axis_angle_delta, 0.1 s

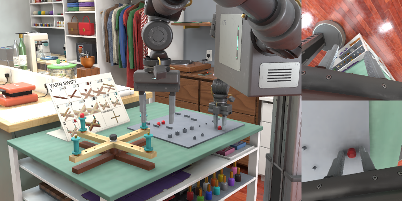R -20 -570 25, 0 0 -100, -69 73 0, 35. L 401 259 336, 0 0 -100, 96 -27 0, 60. Base. Camera 509 1137 600, -10 -97 -24, -99 11 -1

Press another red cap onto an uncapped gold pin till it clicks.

right position: 0.0 0.1 -0.2; rotation: -0.17 0.98 -0.03 0.1
left position: 0.1 0.0 0.0
base: 0.0 0.0 0.0
